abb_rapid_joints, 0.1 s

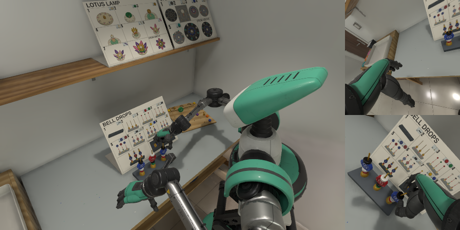R joints 87 47 -84 124 44 -91 88, 485 -108 114, 2 1 -100, 97 -23 1, 21, tips 16 22 107, 17 72 108, 6 43 73, -10 40 63, -22 40 56. L joints 51 98 -26 136 81 -71 45, 415 299 231, -1 0 -100, -100 0 1, 96, tips 15 12 123, 21 -106 124, 4 -106 125, -13 -107 122, -28 -104 102. Torso joints 222. Base. Camera 180 654 883, 26 -78 -56, -95 -31 0
T_ROB_R: MoveAbsJ [86.8,46.5,-83.6,123.7,44.2,-91.3,88.5], vmax, fine, tool0;
T_ROB_R: g_MoveTo 20.6;
T_ROB_R: Set_thumb [16.5,22.0,106.6];
T_ROB_R: Set_index [16.8,72.0,108.0];
T_ROB_R: Set_middle [6.4,43.1,73.2];
T_ROB_R: Set_ring [-9.8,40.4,62.6];
T_ROB_R: Set_little [-22.1,39.8,56.3];
T_ROB_L: MoveAbsJ [50.9,98.0,-25.5,136.1,81.0,-70.7,45.3], vmax, fine, tool0;
T_ROB_L: g_MoveTo 96.0;
T_ROB_L: Set_thumb [15.1,12.0,123.1];
T_ROB_L: Set_index [21.1,-105.7,124.2];
T_ROB_L: Set_middle [4.0,-106.2,125.3];
T_ROB_L: Set_ring [-12.5,-106.9,121.6];
T_ROB_L: Set_little [-28.1,-104.4,102.2];
Set_torso [222.1];
Set_base [0.0,0.0,0.0];

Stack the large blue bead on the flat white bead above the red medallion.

T_ROB_R: MoveAbsJ [90.5,46.3,-81.6,123.8,48.9,-93.6,87.2], vmax, fine, tool0;
T_ROB_R: g_MoveTo 20.5;
T_ROB_R: Set_thumb [16.1,22.3,107.1];
T_ROB_R: Set_index [16.8,72.1,108.0];
T_ROB_R: Set_middle [6.4,43.1,74.2];
T_ROB_R: Set_ring [-9.9,40.7,63.9];
T_ROB_R: Set_little [-21.6,39.8,57.9];
T_ROB_L: MoveAbsJ [50.7,98.0,-25.9,136.2,80.6,-70.4,45.4], vmax, fine, tool0;
Set_torso [223.9];
